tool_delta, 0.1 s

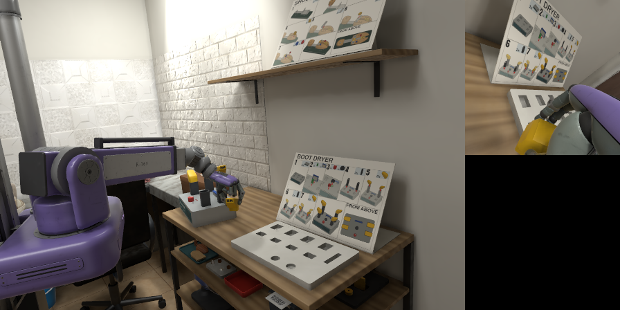R -32 394 1126, 12 99 -5, 97 -13 -22, 36, tips 15 20 122, 24 70 123, 6 70 123, -8 29 65, -17 31 57. Camera 529, -2 19 98, 100 9 0

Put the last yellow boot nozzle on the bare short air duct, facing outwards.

R521454483501506482485t500515497i500493499m500492498r500500499l501500501
